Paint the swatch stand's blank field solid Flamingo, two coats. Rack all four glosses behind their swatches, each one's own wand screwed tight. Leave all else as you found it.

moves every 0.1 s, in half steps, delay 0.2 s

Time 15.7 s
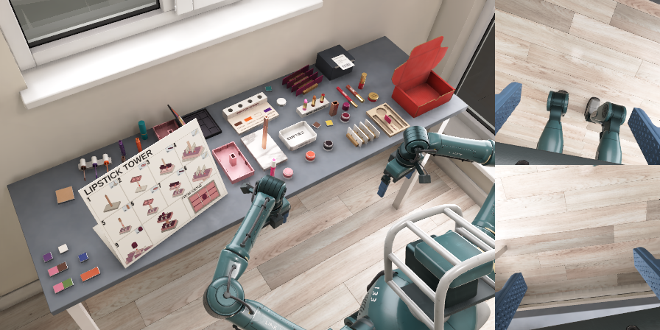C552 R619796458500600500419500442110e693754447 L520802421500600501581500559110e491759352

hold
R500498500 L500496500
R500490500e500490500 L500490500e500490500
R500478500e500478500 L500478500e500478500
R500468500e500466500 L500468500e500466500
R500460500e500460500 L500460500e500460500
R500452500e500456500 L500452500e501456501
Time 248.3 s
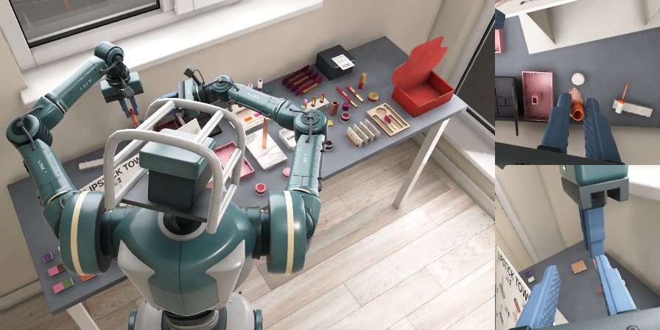C552 R433753494405530490490500599038e543726453 L418760497514599493410510457015e370720438

L507464484486440503500
L504472487489454503500
R500500500 L504480493492466503500
L501488496494478500500
L503496497497490500500
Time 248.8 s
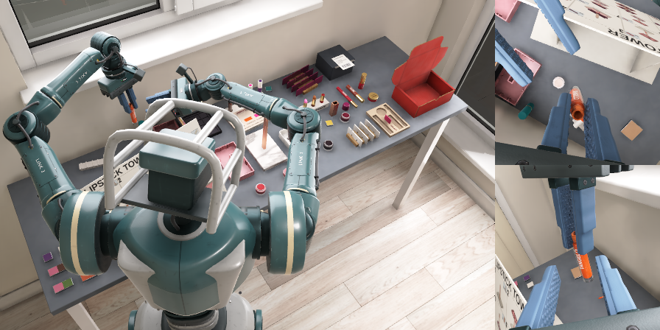C552 R430752494405530490490500599038e541725453 L419752493516598489441501420015e370716438

hold
L500500500
hold
hold
R489506500
R476514499499498501500
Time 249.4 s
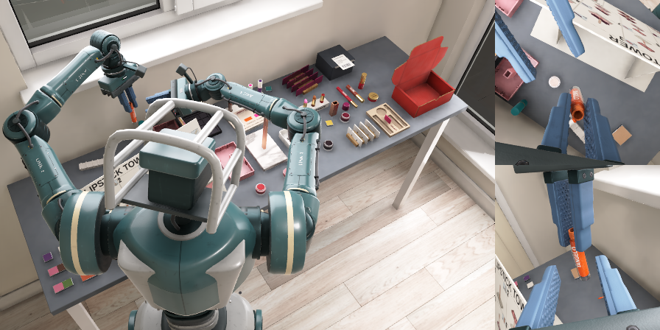C552 R430752494405530490490500599038e541725453 L420751493517598489444500417015e370716438

R462520499
R455520498
R456516496
R463514495
R473510496
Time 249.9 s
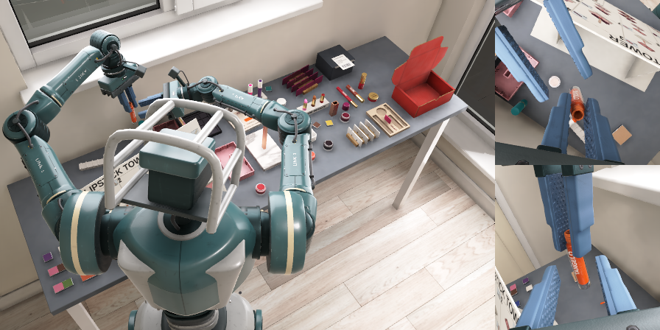C552 R421756494405529489489500599038e532729454 L419751493517598489444500417015e370716438

R480506497
R489502500
hold
hold
hold
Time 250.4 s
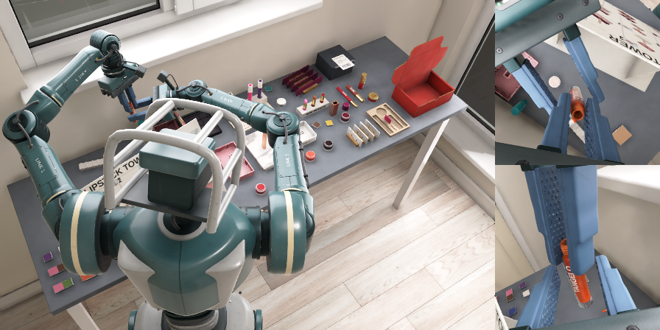C552 R416758493405529489489500599038e528730454 L420751493517598489444500417015e370716438

R500500500500500500462
hold
hold
hold
hold
hold
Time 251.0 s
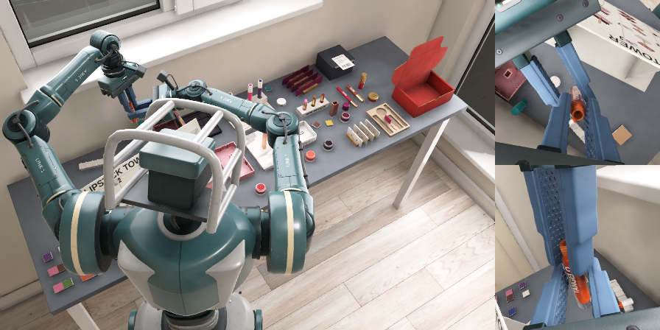C552 R416758493405529489489500599016e528730454 L419751493517598489444500417015e370716438

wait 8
L501500499500500500514
hold
L500500500
hold
L499490501
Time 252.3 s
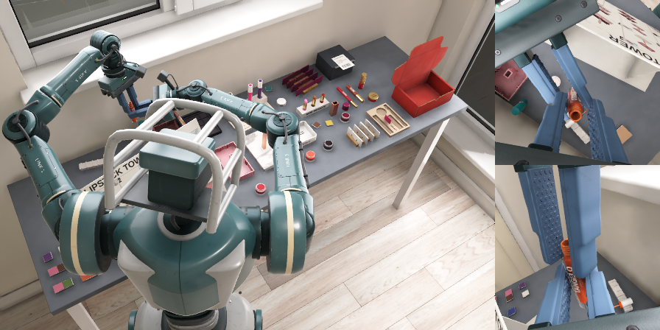C552 R416758493405529489489500599015e528730454 L420751493517598489444500417029e370716438

L500474500
L485466504500498500500
L455474512499496501500
L424498515496494501500e481486482
L407532513497492503500e470498479
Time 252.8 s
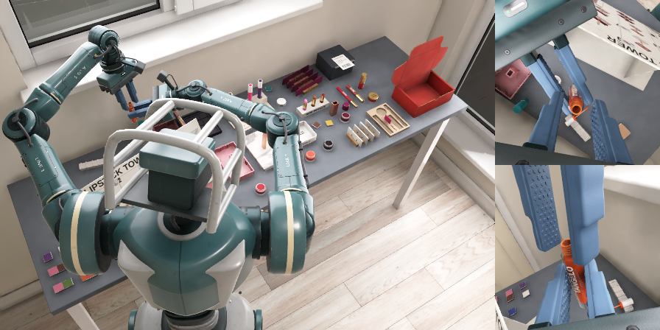C552 R416758493405529489489500599015e528730454 L417746493517598489445500417029e370714438

L408562503500496506500
L426588487502504507500
R500502500 L453604477504512507500
L474614475509520508500
L484618479511526508500
